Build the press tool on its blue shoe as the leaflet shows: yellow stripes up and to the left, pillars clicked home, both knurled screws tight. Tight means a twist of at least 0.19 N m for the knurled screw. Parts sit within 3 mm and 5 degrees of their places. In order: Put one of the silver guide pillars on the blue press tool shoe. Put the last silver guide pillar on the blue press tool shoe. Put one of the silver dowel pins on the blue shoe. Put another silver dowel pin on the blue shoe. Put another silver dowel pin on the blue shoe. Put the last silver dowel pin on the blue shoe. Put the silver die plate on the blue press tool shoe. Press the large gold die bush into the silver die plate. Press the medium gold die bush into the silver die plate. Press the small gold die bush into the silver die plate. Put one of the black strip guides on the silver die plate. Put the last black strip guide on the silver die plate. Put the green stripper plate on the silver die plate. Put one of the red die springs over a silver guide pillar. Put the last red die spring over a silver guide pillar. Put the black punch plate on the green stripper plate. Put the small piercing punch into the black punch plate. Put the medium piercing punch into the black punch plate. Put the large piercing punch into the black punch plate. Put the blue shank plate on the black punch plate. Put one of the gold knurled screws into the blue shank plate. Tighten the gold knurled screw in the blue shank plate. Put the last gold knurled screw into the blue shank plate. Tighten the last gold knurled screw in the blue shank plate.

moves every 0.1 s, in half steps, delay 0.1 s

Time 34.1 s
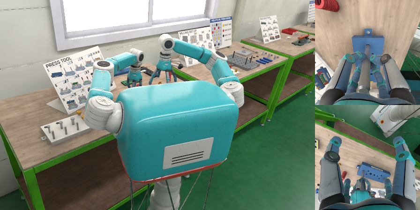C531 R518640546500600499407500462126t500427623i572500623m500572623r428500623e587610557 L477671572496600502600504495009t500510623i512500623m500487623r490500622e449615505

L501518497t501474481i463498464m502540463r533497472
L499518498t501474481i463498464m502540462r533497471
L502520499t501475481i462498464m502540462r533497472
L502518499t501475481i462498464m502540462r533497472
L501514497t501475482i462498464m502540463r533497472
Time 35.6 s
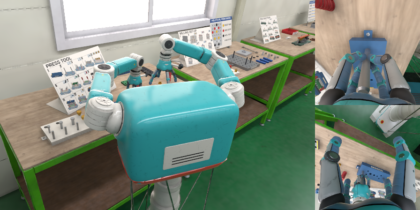C531 R519640545500600499407500462126t500427623i572500623m500572623r428500623e587610557 L477676571496600503600505495009t500509622i512500622m500487623r490500622e449618505

L499496498
L499488498
L499486498
hold
hold
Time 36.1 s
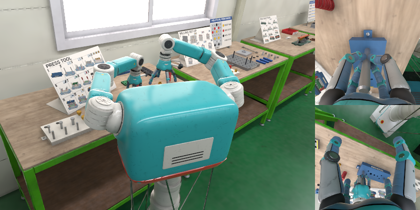C531 R518640546500600499407500462126t500427623i572500623m500572623r428500623e587610557 L477676571496600502600504494009t500509622i512500623m500487623r490500622e449617505

L499488498t500485491i478500487m500523486r520500487
Lt500499500i499500500m500501500r501500500
Lt500501500i501500500m500499500r499500500
Lt500502499i502500499m500498499r498500499
Lt500503499i503500499m500497499r498500499
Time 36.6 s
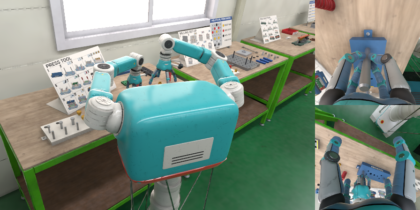C531 R518640546500600499407500462126t500427623i572500623m500572623r428500623e587610557 L477675572496600502600504495014t500513623i514500624m500485624r487500623e449617505

Lt500506499i506500499m500494499r494500499
Lt500507500m500495500r493500500
Lt500505500i503500500r495500501
Lm500499500
hold
L503490498
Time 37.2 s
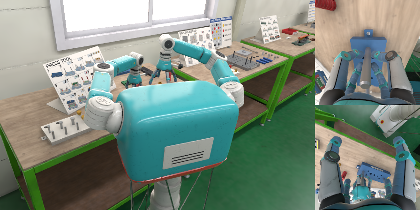C531 R518640546500600499407500462126t500427623i572500623m500572623r428500623e587610557 L477675571496600502600504495026t500520623i520500623m500480623r480500623e449617505

L503472498
L502454499
L499440498
L497424495500498500500
L494408490500496500500
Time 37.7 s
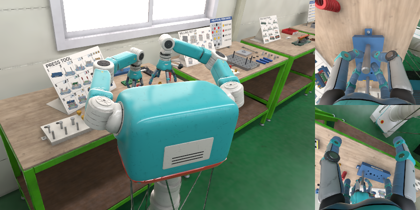C531 R518640546500600499407500462126t500427623i572500623m500572623r428500623e587610557 L477666572496600502600504495026t500520623i519500623m500480623r480500623e449612505

L480420472500486500500
L456452447502470499500
L437484428501458497500
L430502421501454497500
L435508421501454497500
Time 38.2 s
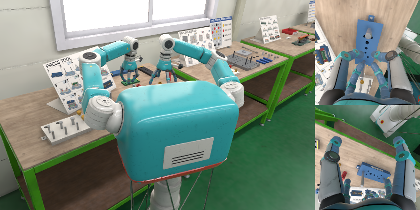C531 R518640546500600499407500462126t500427623i572500623m500572623r428500623e587610557 L466651559496600502598503519026t500520623i519500623m500480623r480500623e427603496

L434510419501454497500
L434510419499454498500
L433510422499454498500
L433510422499454498500
L435510421501456497500
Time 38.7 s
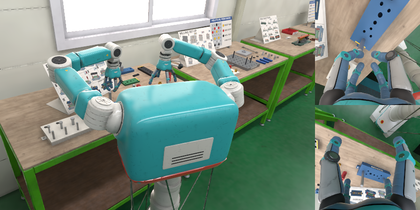C531 R518640546500600499407500462126t500427623i572500623m500572623r428500623e587610557 L450654540497600502583502556026t500520623i519500623m500480623r480500623e408604482

L432508420501454497500
L432508420499454498500
L433510422499454498500
L433510422499454498500
L433508422499456498500
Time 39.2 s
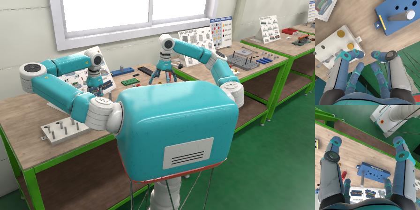C531 R518640546500600499407500462126t500427623i572500623m500572623r428500623e587610557 L432658518498600501552500586026t500520623i519500623m500480623r480500623e392604458

L435510421499456498500
L432510420500454500500
L432510420500454500500
L433510422499454498500
L432510420499454498500
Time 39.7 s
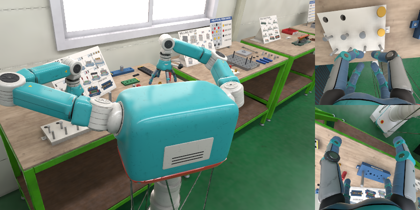C531 R518640546500600499407500462126t500427623i572500623m500572623r428500623e587610557 L411661495499600501507500600026t500520623i519500623m500480623r480500623e386601425

L433510422499456498500
L438514426499458498500
L449524440500466500500
L464534459498476501500
L478542474498486501500
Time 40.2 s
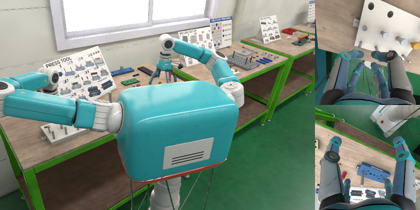C531 R518640546500600499407500462126t500427623i572500623m500572623r428500623e587610557 L396667476500600500470500595026t500520623i519500623m500480623r480500623e390596406

L489548486500492500500
L496548493
L499544498
L500530500
hold
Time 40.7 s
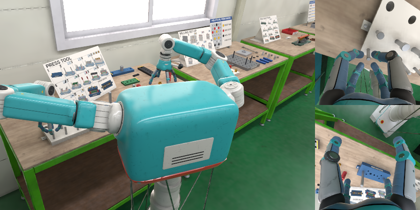C531 R518640546500600499407500462126t500427623i572500623m500572623r428500623e587610557 L393680473500600499465501594026t500520623i519500623m500480623r480500623e389599407

hold
hold
L504498500
L507500500
L504500500500498500500
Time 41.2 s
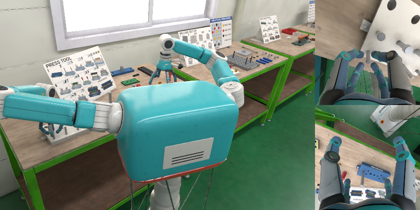C531 R518640546500600499407500462126t500427623i572500623m500572623r428500623e587610557 L394681473500600500465500594026t500520623i519500623m500480623r480500623e389599407

hold
hold
L502498499t500497500i497500500m500504500r504500500
Lt500496500i496500500m500505500r505500500
Lm500505500r505500500
Lt500496501i496500501m500505500r505500500
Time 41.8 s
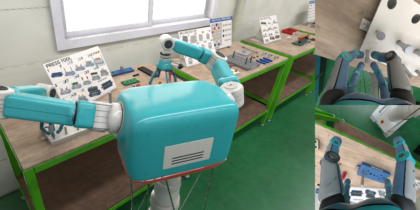C531 R518640546500600499407500462126t500427623i572500623m500572623r428500623e587610557 L394681473500600499464501593022t500518623i518500623m500483623r483500623e389599407

Lt500496501i496500501m500505500r505500500
Lt500496500i495500500m500505500r505500500
Lt500494500i494500500m500506500r506500500
Lt500494500i494500500m500506500r506500500
Lt500495500i494500500m500506500r506500500
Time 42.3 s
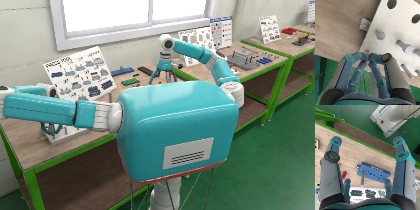C531 R518640546500600499407500462126t500427623i572500623m500572623r428500623e587610557 L394681473500600499464501593008t500511624i512500624m500490624r490500624e389599407

Lt500496497i493500496m500507496r506500496
Lt500491493i485500490m500515490r515500490
Lt500485489i477500483m500522483r522500483
L500494500t500484490i477500484m500523484r522500484
L502478499m500521486r521500486
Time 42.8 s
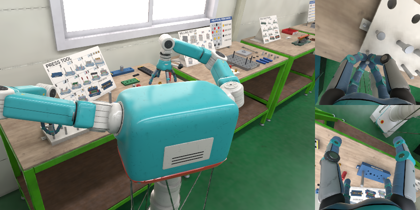C531 R518640546500600499407500462126t500427623i572500623m500572623r428500623e587610557 L394681473500600499464501593004t500510623i510500623m500492623r492500623e389599407

L501460497
L501444497
L504430502
L515420519
L529420538
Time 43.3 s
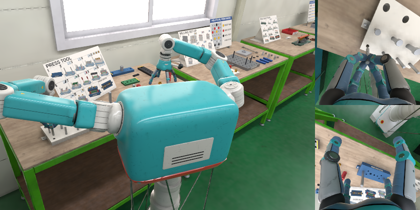C531 R518640546500600499407500462126t500427623i572500623m500572623r428500623e587610557 L394670474500600500464500593004t500510623i510500623m500492623r493500623e391596404

L544440562e483506559
L557462577
L561470584
L561474584
L561472584
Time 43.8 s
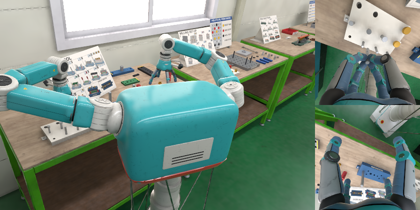C531 R518640546500600499407500462126t500427623i572500623m500572623r428500623e587610557 L406656491500600499464501593004t500510623i510500623m500492623r493500623e387598422

L563472583
L564472585
L561474584e526494600
L561474584e535492599
L562472581
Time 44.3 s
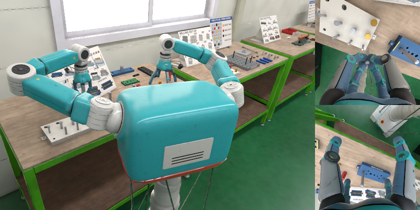C531 R518640546500600499407500462126t500427623i572500623m500572623r428500623e587610557 L424648517500600499464501593004t500510623i510500623m500492623r493500623e392599456

L562472581
L563472583
L562476581i477501484m501520486r520501486
L560480578
L549494566i477501484m501520486r520501487
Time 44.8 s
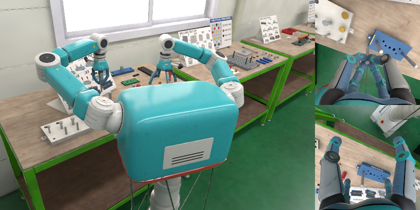C531 R518640546500600499407500462126t500427623i572500623m500572623r428500623e587610557 L441642540500600499464501593004t500510623i510500623m500492623r493500623e408598480

L541512552i477501484m501520486r520501486
L527526535i477501484m501520486r520501486
L516534521i477501484m501520486r520501486
L509538511502502499500i477501484m501520486r520501487
L505540504i477501484m501520486r520501487
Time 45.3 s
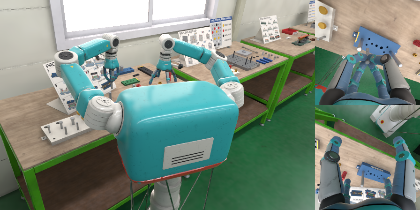C531 R518640546500600499407500462126t500427623i572500623m500572623r428500623e587610557 L449648552500600499464501593004t500510623i510500623m500492623r493500623e416602488

L503542501i477501484m501520487r520502487
L501542497i477502484m501520487r520502487
L499540498i477502484m501520487r520502487
L499542498i477502484m501520487r520502487
L502542499i477502484m501520487r520502487
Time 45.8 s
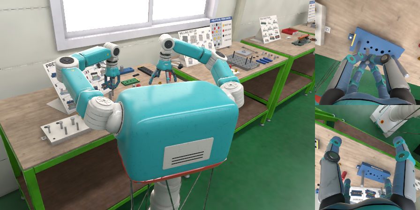C531 R518640546500600499407500462126t500427623i572500623m500572623r428500623e587610557 L449660552500600500465500594004t500510623i510500623m500492623r492500623e415608489

L502542499i477502484m501520487r520502487
L502538499i477502484m501520487r520502487
L501532497i477502484m501520487r520502487
L501518497i477502484m502520487r520502487
Li477502484m502520487r520502487
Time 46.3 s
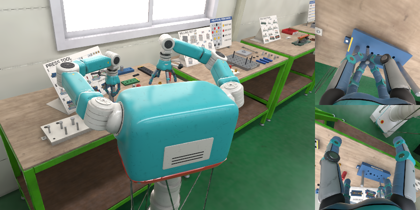C531 R518640546500600499407500462126t500427623i572500623m500572623r428500623e587610557 L450670552500600500465500594004t500510623i510500623m500492623r492500623e415613489

Li477502484m502520487r520502487
Li477502484m502520487r520502487
Li477502484m502520487r520502487
L503500498500498504500i477502484m502520487r520502487
L506504498501498509500i477502484m502520487r520502487
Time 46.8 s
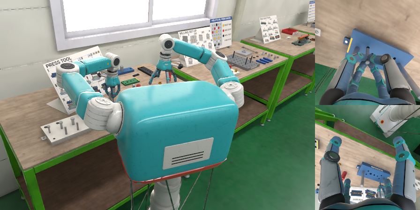C531 R518640546500600499407500462126t500427623i572500623m500572623r428500623e587610557 L449672552500600500464500593004t500510623i510500623m500492623r492500623e415613489

L509506499501500509500i477502484m502520487r520502487
L506506498501500509500i477502484m502520487r520502487
L503508498i477502484m502520487r520502487
L502508499i477502484m502520487r520503487
L501504497i476502484m502520487r520503487
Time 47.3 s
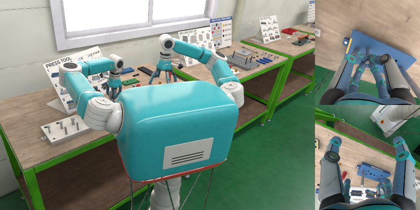C531 R518640546500600499407500462126t500427623i572500623m500572623r428500623e587610557 L451674552493600500464497593004t500510623i510500623m500492623r492500623e417614491

Li476503483m502520486r520503487
Li476503483m502520486r520503487
Li477503483m502520486r520503487
L500498500i477503484m502520487r520503487
L500508500i477503484m502520487r520503487
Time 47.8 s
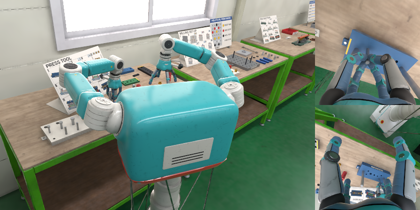C531 R518640546500600499407500462126t500427623i572500623m500572623r428500623e587610557 L451675552493600500464497593004t500510623i510500623m500492623r492500623e417614491

L501516497t501484490i477503484m502520487r519503487
L501520497t501484490i477503484m502520487r519503487
L502518499t501484490i477503484m502520487r519503487
L502510499t501484490i477503483m502520486r519503487
Lt501484490i477503483m502520487r519503487
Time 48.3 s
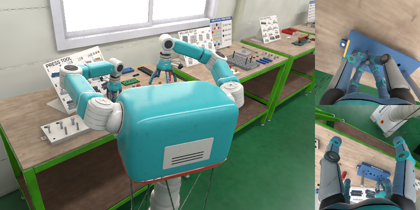C531 R518640546500600499407500462126t500427623i572500623m500572623r428500623e587610557 L451679552493600500464497593004t500510623i510500623m500492623r492500623e417616491

Lt501484490i477503483m502520487r519503487
Lt501484490i477503484m502520487r519503487
Lt500488493i482502489m502515491r515502491
Lt500496498i493501497m501505497r505501497
Lt500501500i501500500m500499500r499500500
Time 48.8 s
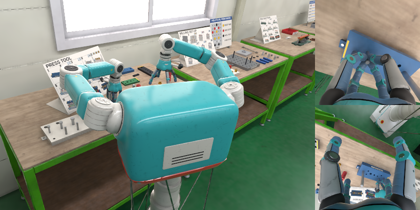C531 R518640546500600499407500462126t500427623i572500623m500572623r428500623e587610557 L451680552493600500464497593004t500510623i510500623m500492623r492500623e417616491

Lt500502500i502500500m500498500r498500500
Lt500503500i503500500m500497500r497500500
Lt500504499i504500499m500496499r496500499
Lt500508500i508500500m500490500r491500500
Lt500506500i506500500m500491500
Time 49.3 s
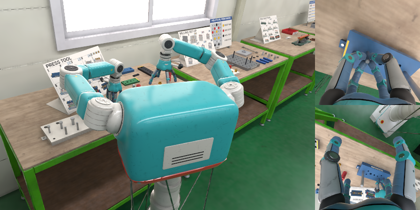C531 R518640546500600499407500462126t500427623i572500623m500572623r428500623e587610557 L451680552493600500464497593013t500514623i514500623m500488623r488500622e417616491

Lr493500501
Li502500500
L499494498
L499480498
L501460497
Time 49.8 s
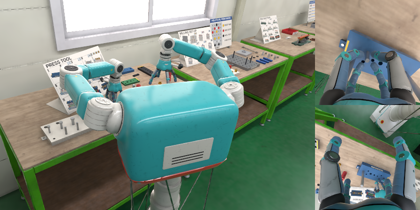C531 R518640546500600499407500462126t500427623i572500623m500572623r428500623e587610557 L451679552493600500464497593026t500519623i519500623m500480623r481500623e417616491

L502442499
L501428497
L497414492500502500500
L492404484500504500500
L474428460499514498500
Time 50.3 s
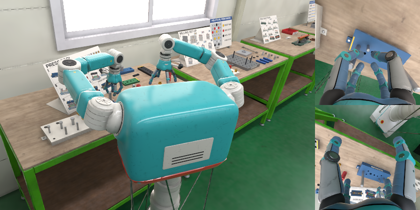C531 R518640546500600499407500462126t500427623i572500623m500572623r428500623e587610557 L450661551493600501465497594026t500520623i520500623m500480623r480500623e415605489

L457460433499524498500
L444494417498528497500
L442514414498530497500
L444526413496530498500
L445526414497530499500
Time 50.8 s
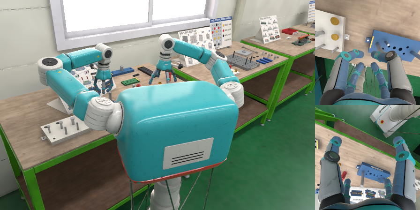C531 R518640546500600499407500462126t500427623i572500623m500572623r428500623e587610557 L437657532496600501488499599026t500520623i520500623m500480623r480500623e398604470

L442526414499530498500e450500408
L442524414498530497500
L444524413498530497500
L445526414499530498500
L442526414499530498500
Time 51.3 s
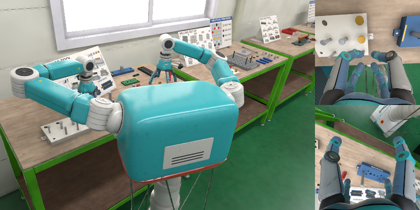C531 R518640546500600499407500462126t500427623i572500623m500572623r428500623e587610557 L422664508498600500516500599026t500520623i520500623m500480623r480500623e387605443

L443524415499530498500
L444524417499530498500
L449526421499528498500
L461532439499520498500
L476538463499512498500
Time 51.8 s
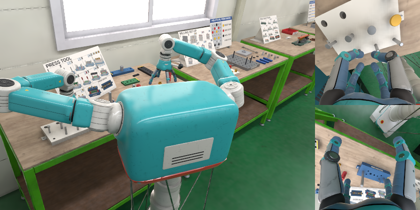C531 R518640546500600499407500462126t500427623i572500623m500572623r428500623e587610557 L407672486500600500542500591026t500520623i520500623m500480623r480500623e386602418

L489540483
L497538495498502501500
L499522498
hold
hold
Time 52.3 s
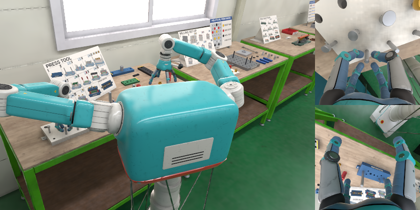C531 R518640546500600499407500462126t500427623i572500623m500572623r428500623e587610557 L405681483500600499546501589026t500520623i520500623m500480623r480500623e386604418

L502496499
hold
L500494500
L500492500
hold
L499496498
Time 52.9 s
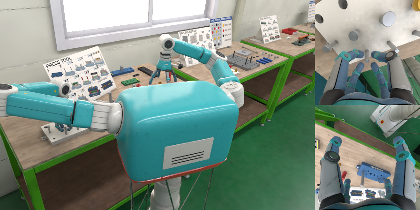C531 R518640546500600499407500462126t500427623i572500623m500572623r428500623e587610557 L405680483500600499545501589026t500520623i520500623m500480623r480500623e386604418

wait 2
Lt500496500i496500500m500503500r504500500
Li495500500m500504500r505500500
Lt500496500i495500500m500504500r505500500
Lt500495500i495500500m500504500r506500500
Li495500500m500504500r505500500
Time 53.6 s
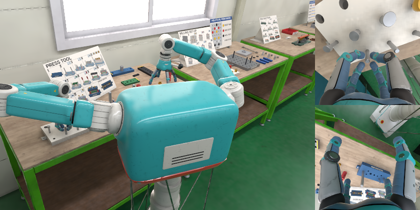C531 R518640546500600499407500462126t500427623i572500623m500572623r428500623e587610557 L405680483500600499545501589019t500516623i516500623m500483623r484500623e386604418

Lt500496500i495500500m500504500r506500500
Lt500495500i494500500m500505500r506500500
Li494500500m500505500r506500500
Li499500499m500505500r501500499
Lt500499500i497500499m500502500r503500499
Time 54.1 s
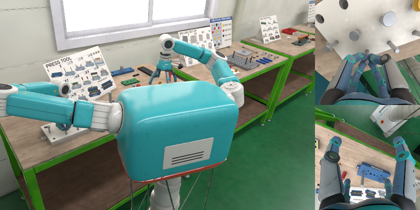C531 R518640546500600499407500462126t500427623i572500623m500572623r428500623e587610557 L405680483500600499545501589008t500510623i511500624m500488623r490500624e386604418

Lt500493496i488500493m500509495r512500493
Lt500487492i480500488m500517489r520500488
L502494499t500483489i475500483m500522485r525500483
L502480499t500485490
L502462499
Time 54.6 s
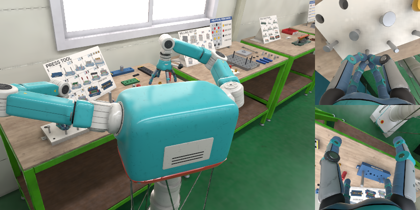C531 R518640546500600499407500462126t500427623i572500623m500572623r428500623e587610557 L405679483500600499545501589004t500508622i509500623m500491623r492500623e386603417

L502444499
L502428499t500486491
L503412501
L506402506
L521406525
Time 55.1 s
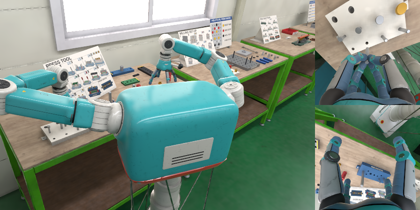C531 R518640546500600499407500462126t500427623i572500623m500572623r428500623e587610557 L405661484500600499545500589004t500508622i509500623m500491623r492500623e388599415

L539422546e496488557
L556450564e496496586
L566470577
L568484580
L568488580
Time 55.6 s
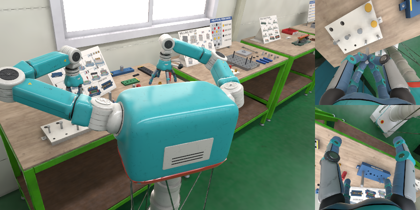C531 R518640546500600499407500462126t500427623i572500623m500572623r428500623e587610557 L420646502500600499546501589004t500508622i509500623m500491623r492500623e388598438

L569488582
L569486582
L568488580
L568488580
L568488580
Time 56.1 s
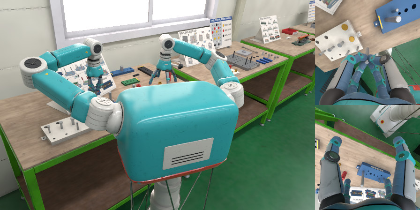C531 R518640546500600499407500462126t500427623i572500623m500572623r428500623e587610557 L436644522500600499545501589004t500508622i509500623m500491623r492500623e394599461

L566490577
L563498571
L554510562
L540522543
L525530527m501522485r523500485
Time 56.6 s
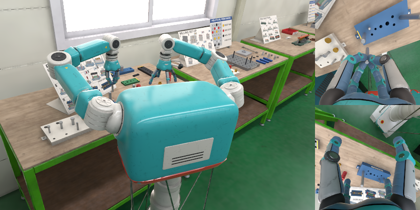C531 R518640546500600499407500462126t500427623i572500623m500572623r428500623e587610557 L453646543500600499546501589004t500508622i509500623m500491623r492500623e412600485

L515536516e510514512
L510538508
L505540504
L503540501
L502540499
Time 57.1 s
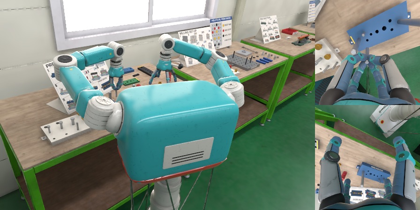C531 R518640546500600499407500462126t500427623i572500623m500572623r428500623e587610557 L456656546500600499545501589004t500508622i509500623m500491623r492500623e414604487

L501540497
L501542497
L500540500
L502538499
L501532497
